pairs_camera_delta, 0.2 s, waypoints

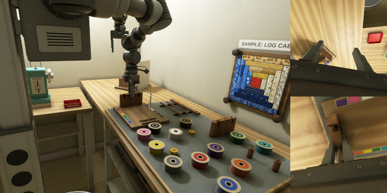R -78 -11 1014, -4 95 31, 46 29 -84, 19. L -163 -293 1148, -4 95 30, -99 1 -15, 76. Base. Camera 1206, 4 -95 -31

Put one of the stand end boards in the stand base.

R: position x=+0 y=+1 z=+0 rotation rx=+0.0 ry=+0.0 rz=-0.1 grip=+21 | L: position x=+0 y=+0 z=+0 | base forward=+0 left=+0 turn_left=+0.0
